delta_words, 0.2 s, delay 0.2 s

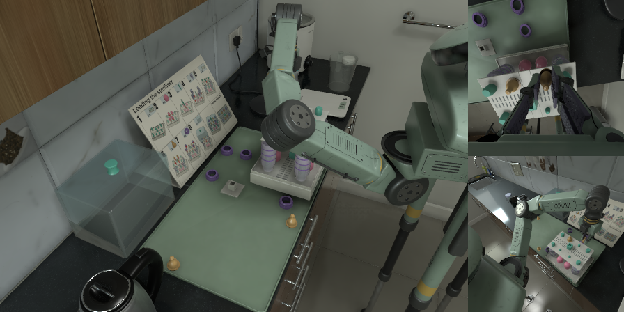R 138 594 1019, -1 100 1, 59 0 81, 18. Base. Camera 1701, -1 64 77, 100 2 0

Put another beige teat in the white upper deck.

R right 80 up 7 near 52 tipright 1 close 3 B500500500
